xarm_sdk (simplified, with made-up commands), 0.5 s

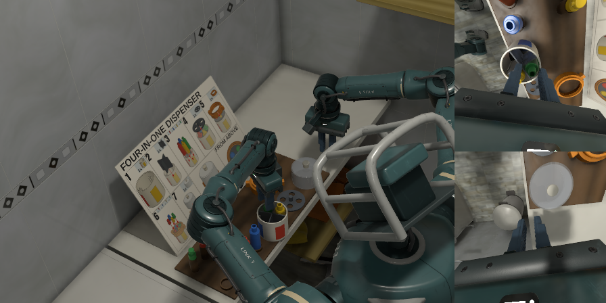R 519 -323 115, -1 0 -100, 92 39 -1, 16. L 493 -69 114, 1 0 -100, 97 -23 1, 30. Base. Camera -467 706 1450, 60 -42 -68, -64 -76 -9
right.set_servo_cartesian([519.2, -322.8, 114.9, -179.7, -0.2, 113.0])
right.set_gripper_position(120)
left.set_servo_cartesian([493.3, -68.9, 114.2, 179.5, 0.0, 76.8])
left.set_gripper_position(231)
base.move(0.0, 0.0, 0.0)

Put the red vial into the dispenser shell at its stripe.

right.set_servo_cartesian([519.2, -322.5, 115.1, -179.7, -0.1, 113.0])
left.set_servo_cartesian([458.9, 27.0, 121.3, 179.8, -0.4, 77.3])
